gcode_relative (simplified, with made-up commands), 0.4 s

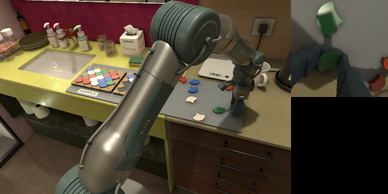R 629 -261 847, 18 3 -98, 96 19 18, 37. Base. Camera -76 -242 1500, 65 37 -67, 40 -91 -12

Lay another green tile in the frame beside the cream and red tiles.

G91 G1 X0.5 Y32.3 Z29.3 A0.1 B-0.5 C1.4 S31.0
